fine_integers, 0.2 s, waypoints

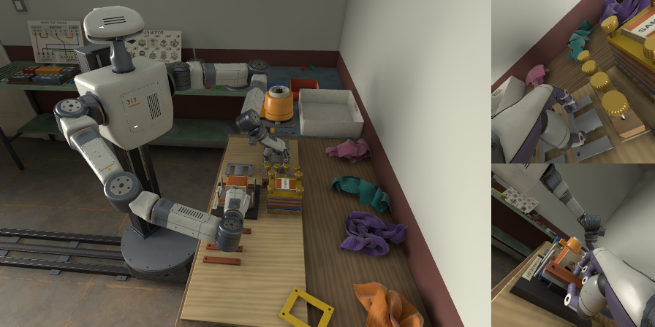R 555 5 69, -36 54 -77, -40 65 64, 5, tips 17 35 106, 18 64 108, 6 45 63, -11 43 56, -22 42 51. L 532 285 56, 3 2 -100, -79 -61 -4, 43, tips 15 -18 125, 24 -75 125, 6 -75 125, -10 -40 66, -21 -39 60. Base. Camera 1062 -536 807, -51 61 -61, 77 63 -2
55534,491,6920,7717,-26639,-9648,495,1673,3450,10627,1755,6415,10786,643,4477,6288,-1052,4264,5598,-2190,4151,5099,53175,28467,5648,-27877,13785,-296,4270,1522,-1766,12467,2375,-7529,12538,637,-7544,12519,-974,-4001,6601,-2136,-3933,5982,0,0,0

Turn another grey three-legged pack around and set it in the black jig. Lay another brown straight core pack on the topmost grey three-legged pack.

55582,532,6693,7725,-26659,-9653,0,1823,4400,10127,1955,5464,10286,641,4479,6280,-1075,4289,5566,-2146,4149,5097,53163,28484,5650,-27878,13783,-296,4250,1540,-1716,12467,2377,-7517,12538,639,-7537,12522,-979,-4002,6613,-2117,-3935,5987,2,1,-2
